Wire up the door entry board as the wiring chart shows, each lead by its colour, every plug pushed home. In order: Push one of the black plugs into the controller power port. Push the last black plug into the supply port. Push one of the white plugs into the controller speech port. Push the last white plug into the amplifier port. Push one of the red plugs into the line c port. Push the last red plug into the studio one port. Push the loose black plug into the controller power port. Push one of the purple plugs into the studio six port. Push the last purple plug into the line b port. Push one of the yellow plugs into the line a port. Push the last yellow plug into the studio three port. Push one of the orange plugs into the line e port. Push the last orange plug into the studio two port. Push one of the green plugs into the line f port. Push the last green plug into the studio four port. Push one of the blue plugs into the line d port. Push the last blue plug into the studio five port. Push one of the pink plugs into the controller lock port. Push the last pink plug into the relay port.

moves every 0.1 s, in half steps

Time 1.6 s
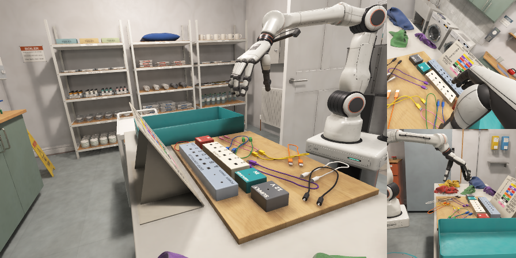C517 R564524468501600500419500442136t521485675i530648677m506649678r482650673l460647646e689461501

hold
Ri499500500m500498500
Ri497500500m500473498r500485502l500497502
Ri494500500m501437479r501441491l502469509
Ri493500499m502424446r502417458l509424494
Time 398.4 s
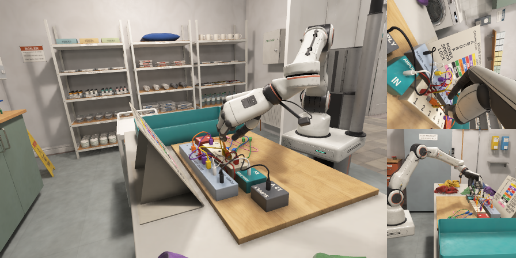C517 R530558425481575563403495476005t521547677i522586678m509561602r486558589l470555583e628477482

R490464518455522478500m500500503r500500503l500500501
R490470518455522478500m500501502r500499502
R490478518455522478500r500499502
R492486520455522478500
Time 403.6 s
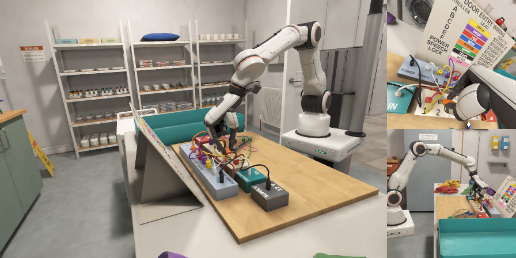C517 R528569429519598508402519501000t520552677i523582679m509565589r485561579l469559572e622473495

R508492488525482520500
R510494488525482520500
R509496490525482520500
R510496488527480521500
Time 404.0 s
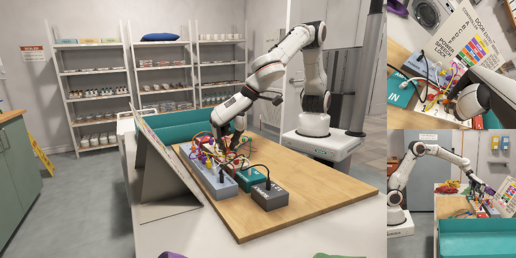C517 R528568427501596529401505489000t520552677i523582679m509565589r485561579l469559572e626473491

R510496488525482520500
R509498490525482520500
R511500491526482518500
R511500491526482518500
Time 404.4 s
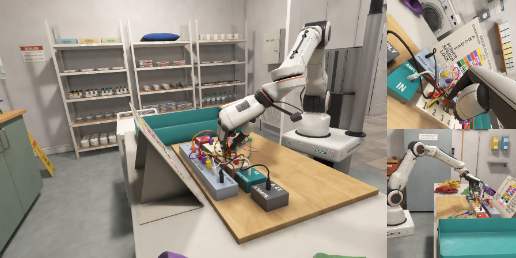C517 R529567426485589544403495477000t520552677i523582679m509565589r485561579l469559572e629474487

R511502491525482520500
R511502493521484519500
R507502496514490510500
hold
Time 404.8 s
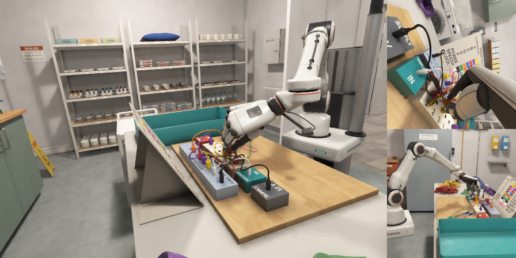C517 R530567424468578554407487464000t520552677i523582679m509565589r485561579l469559572e631475484

hold
hold
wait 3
R501496504
hold
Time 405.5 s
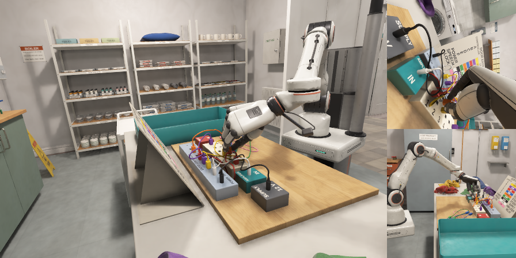C517 R530567425469578554407487465000t520552677i523582679m509565589r485561579l469559572e631475484

R501498504
hold
hold
R501502502503500503500
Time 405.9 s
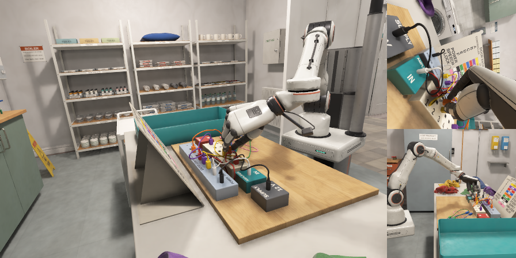C517 R530567425468578555407487465000t520552677i523582679m509565589r485561579l469559572e631475485

R502506501507500504500
R502508501507502504500
R502506501505502504500
R501506502504500501500
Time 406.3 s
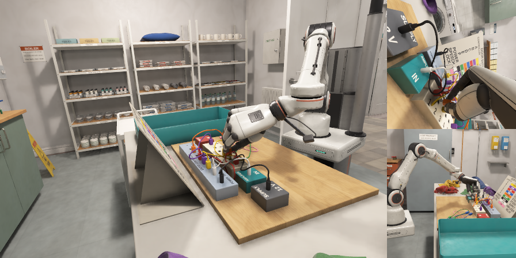C517 R530568425467574558407486465000t520552677i523582679m509565589r485561579l469559572e630476482

R501506502
R501504502
R501504502
hold
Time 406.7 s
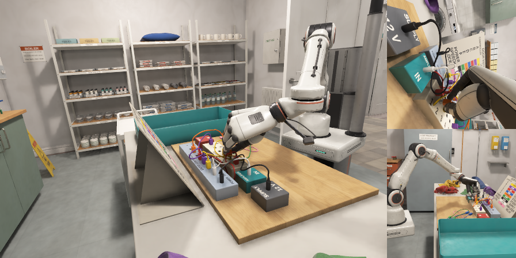C517 R530570425467574559407487465000t520552677i523582679m509565589r485561579l469559572e630477481

hold
hold
R500502500504500501500
R501504498508500502500
R503506497509500505500
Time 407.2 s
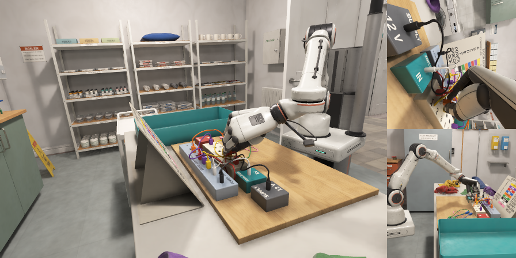C517 R530570424466572561408487464000t519552677i523582679m509565589r485561579l469559572e629478480

R503506497509500505500
R503506497510500503500
R502508499508500502500
hold
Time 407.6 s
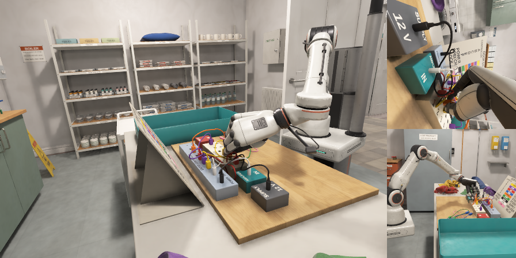C517 R531571423464567565408486464000t519552677i523582679m509565589r485561579l469559572e629480476

R501504502502500501500
hold
hold
hold
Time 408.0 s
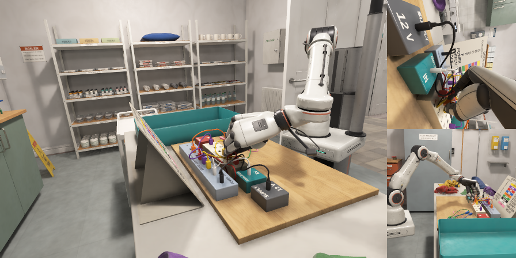C517 R531571423464566566408486464000t519552677i523582679m509565589r485561579l469559572e629481476

R503506503501500504500t505526491i504474490m500499501
R506510502499500510500t507538484i507463483
R505518504t508541482i508461481
R503526509i508460481
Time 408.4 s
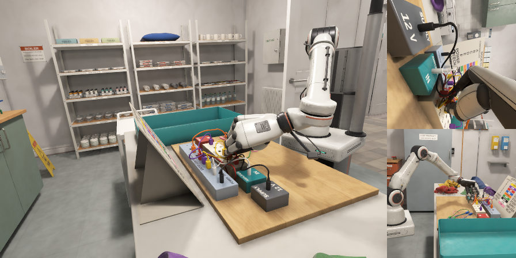C517 R531572423461565565409481464000t517553677i522582679m509564590r485561579l469559572e629481475

R500530513t509540483
R500534515m500500499
hold
R500526513
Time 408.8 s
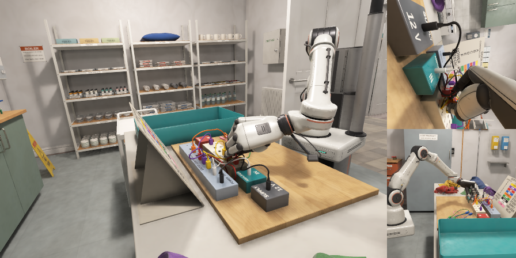C517 R531573423460565565409480464000t513556676i522583679m509564589r485561579l469559572e629482474

R500514508
R498502506
R498500506
hold
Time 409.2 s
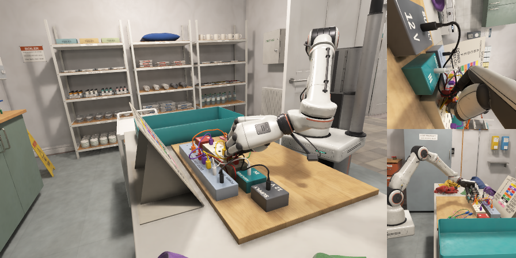C517 R531573423461565565409481464000t515555676i522583679m509564589r485561579l469559572e629482475

hold
R499502504
R499500504t511537484
Rt510527490i506469487m500500503r500499502l501499502
Rt508506497i502489495m500498510r500499506l501499503
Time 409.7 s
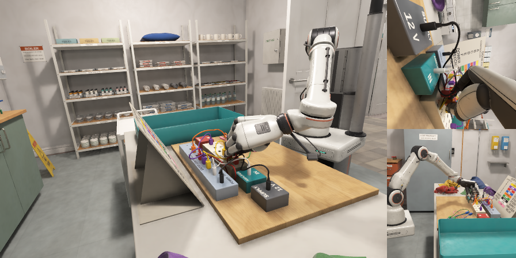C517 R531573423461565565409482464000t515555676i522583679m509563591r486560581l469559574e629481475

Rt507491500i500504498m499500510r500497512l501497510
Rt506490501i499506499m499499506r500498506
Rt505490501i499507500m500500503r500500503
Rt501495501m500500503r500500503l500500503
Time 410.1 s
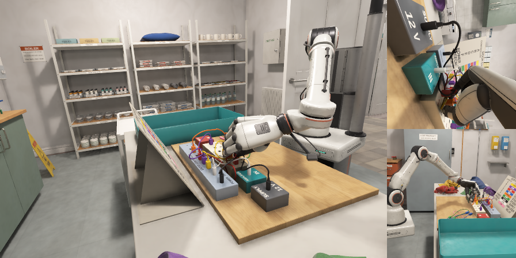C517 R531573423461565565409482464011t522543677i522588678m509562600r486558589l470556583e629481475

Rt500499500i500504501m500500503r500500503
Rt499501500i499503501m500500503r500500503l501499501
Rm500500503r500499502
Ri499500500m500500502
Rt500501500m500500502
hold
Ri500499500
